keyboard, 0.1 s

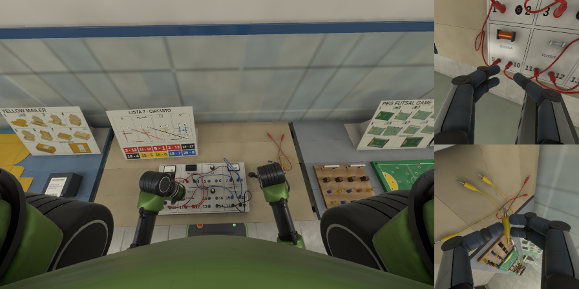R 251 743 256, 37 70 61, 10 -68 72, 7, tips 0 -12 128, 12 12 130, -12 11 130. L -206 763 129, -34 94 -8, 94 35 6, 22, tips 0 20 146, 12 -19 147, -12 -19 146. Base. Head 0 62. Camera 905, 0 88 47, 100 0 0

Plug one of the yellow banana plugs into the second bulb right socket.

R> a1 r9 w10 i3 e7 j3 x7 L> d10 r6 w11 i3 e5 l1 x1
